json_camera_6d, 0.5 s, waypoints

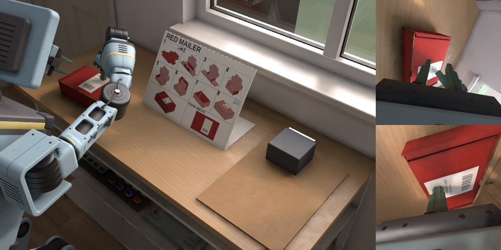R -338 -193 1677, -37 62 69, -59 41 -69, 0. L -471 -226 1627, 45 18 88, 43 -90 -4, 34. Base. Camera 1009, 0 -77 -64
{"right": {"position": [-0.338, -0.193, 1.677], "rotation": [0.716, 0.663, -0.218, -0.594, 0.415, -0.689], "gripper": 0.000}, "left": {"position": [-0.471, -0.226, 1.627], "rotation": [-0.786, -0.391, 0.479, 0.427, -0.903, -0.036], "gripper": 0.034}, "base": [0.000, 0.000, 0.000]}

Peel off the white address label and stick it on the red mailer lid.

{"right": {"position": [-0.371, -0.183, 1.659], "rotation": [0.767, 0.546, -0.337, -0.617, 0.483, -0.622], "gripper": 0.000}, "left": {"position": [-0.527, -0.276, 1.660], "rotation": [-0.786, -0.393, 0.478, 0.430, -0.902, -0.034], "gripper": 0.050}, "base": [0.000, 0.000, 0.000]}
